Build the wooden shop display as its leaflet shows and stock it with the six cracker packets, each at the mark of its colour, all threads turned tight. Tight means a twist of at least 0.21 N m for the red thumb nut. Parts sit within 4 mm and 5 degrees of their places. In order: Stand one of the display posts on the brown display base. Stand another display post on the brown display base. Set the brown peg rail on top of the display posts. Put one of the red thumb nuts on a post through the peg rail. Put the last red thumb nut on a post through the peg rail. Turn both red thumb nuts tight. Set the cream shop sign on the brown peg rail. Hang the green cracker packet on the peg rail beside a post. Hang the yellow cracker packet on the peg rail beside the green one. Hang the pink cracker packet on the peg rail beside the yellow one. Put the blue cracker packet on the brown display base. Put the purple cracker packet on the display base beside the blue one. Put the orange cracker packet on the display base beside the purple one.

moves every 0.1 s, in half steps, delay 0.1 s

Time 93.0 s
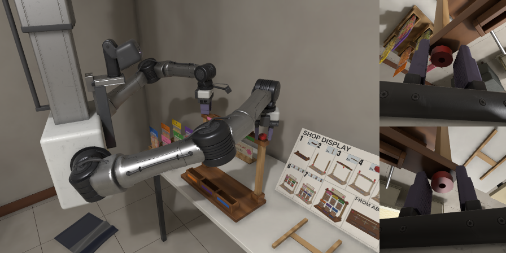C526 R568618469500600500600500499036e517586407 L519618536500600500492500400036e451578582

R500500500500386500500 L500498500500386500500
R500500500500386500500 L500500500500386500500e493476491
R500500500500384500500 L500500500500388500500
R500500500500384500500 L500500500498388500500e493474489
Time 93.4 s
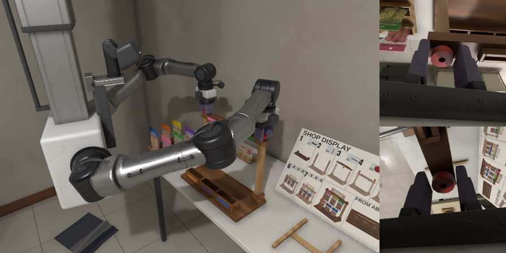C526 R568618469500600500570500572036e518588406 L519618536501600500566500425036e450573580

R500500500500386500500 L500500500498388500500
R500500500500386500500e500502500 L500500500498386500500
R500500500500386500500 L500500500500388500500e492472485
R500500500500386500500 L500500500500388500500
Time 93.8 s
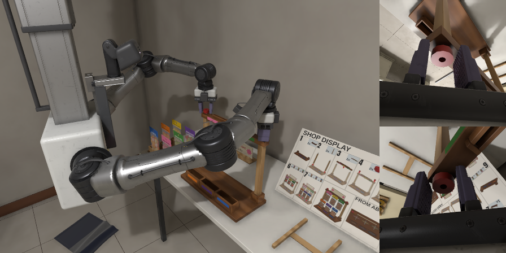C526 R568618469500600500496500600036e518589406 L519618536500600500600500495036e448568578

R500500500500386500500 L500498500500388500500
R500500500500410500500 L500500500498410500500e494478487
R500500500500452500500 L500500500500452500500
hold
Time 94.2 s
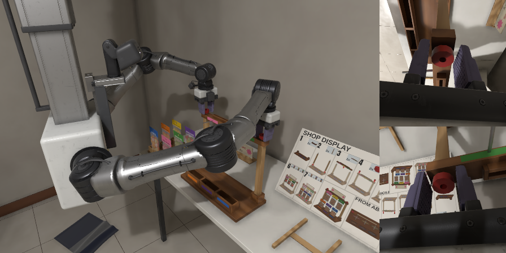C526 R568618469500600501440500580036e519591406 L519618536500600500585500552035e447564575

L500500500500500500500
hold
R500500500500500500479 L500500500500500500479
hold
hold
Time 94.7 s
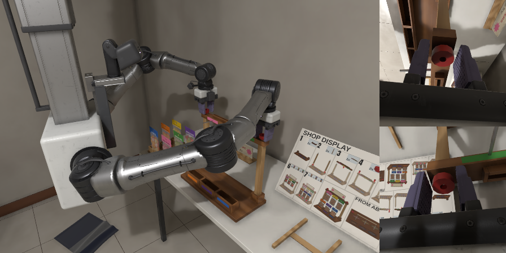C526 R568618469500600500439500580036e519591406 L519618536500600500585500553034e447564575

hold
hold
hold
R500500500500524500500 L500500500500524500500
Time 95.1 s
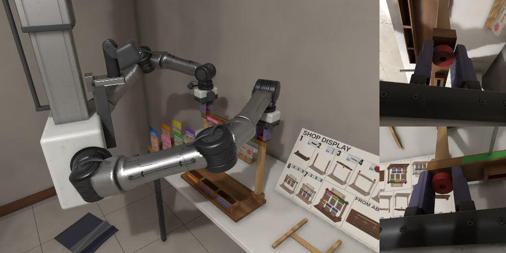C526 R568618469500600500439500580026e519591406 L519618536500600500585500553026e447564575

R500500500500568500500 L500500500500566500500
R500500500500600500500 L500500500500600500500e506524515
R500500500500612500500 L500500500500612500500
R500500500500614500500 L500500500500612500500
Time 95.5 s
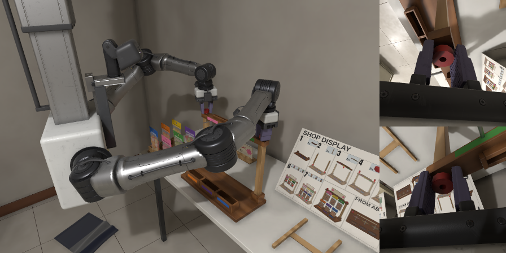C526 R567618469500600500495500600026e518590406 L519618536500600500600500496026e448568578

R500500500500614500500 L500500500500612500500e508526513
R500500500500614500500 L500500500502612500500
R500500500500616500500e496486500 L502500500502614500500e505520509
R500500500500616500500 L502500500500614500500
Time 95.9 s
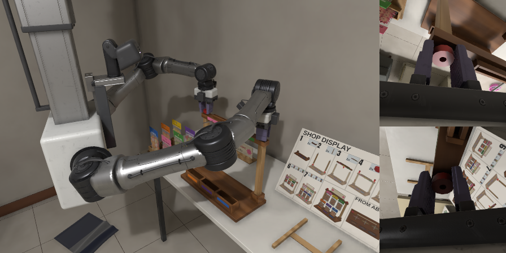C526 R567618469500600500569500573026e518588406 L519618536500600500567500426026e450573580

R500500500500614500500 L502500500500614500500
R500500500500614500500 L500500500500612498500e505520507
R500500500500614500500 L500500500500612498500
R500500500500616500500 L500500500500612498500
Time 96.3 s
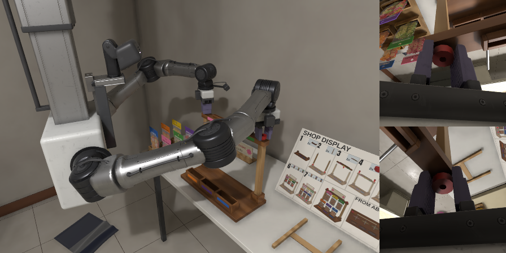C526 R567618469500600500600500500026e517587406 L519618536500600500494500400026e451578582

R500500500500614500500 L500500500500612500500e505520507
R500500500500614500500 L500500500502614500500
R500500500500614500500e494482501 L502500500502614498500
R500500500500614500500 L502500500500614498500
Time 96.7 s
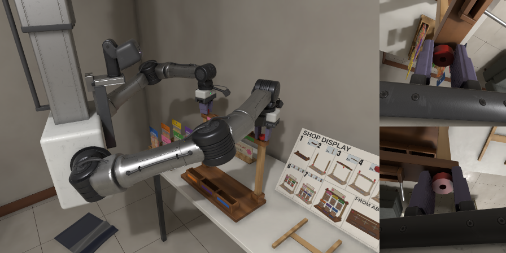C526 R567618469500600500577500436026e517585406 L519618536500600500431500428026e452581583

R500500500500614500500 L502500500500612498500e504514503
R502500500500616500500 L500500500502612498500
R502500500500616500500 L500500500502612498500
R500500500500614500500 L500500500500614498500e506516501
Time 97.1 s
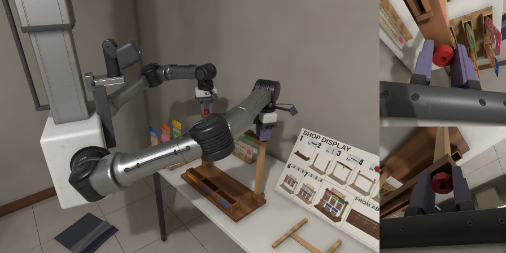C526 R567618470500600500506500400026e516582407 L519618536500600500400500499026e453585584

R500500500500614500500 L502500500500614498500
R500500500500614500500 L502500500500614498500
R500500500500614500500 L502500500500612498500e504512501
R500500500500616500500 L500500500500612498500
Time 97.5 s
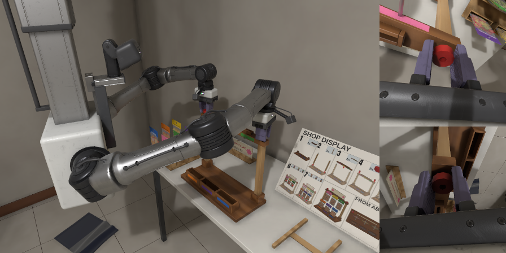C526 R567618470500600500425500434026e515580407 L519618536500600500437500577026e455589584

R500500500500614500500 L500500500500612498500
R500500500500614500500 L500500500500614498500e504514501
R500500500500614500500e491480507 L500500498500614498500
R500500500500590500500 L500500498500588498500
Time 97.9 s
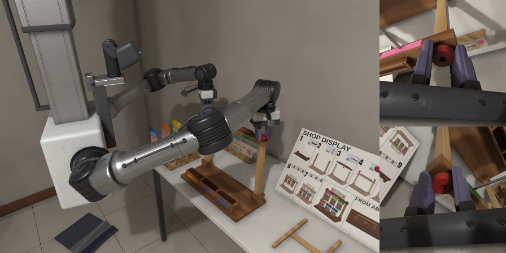C526 R567618470500600500400500498026e514578408 L519618536500600500501500600026e455591584

R500500500500548500500 L500500500500546500500
hold
hold
hold
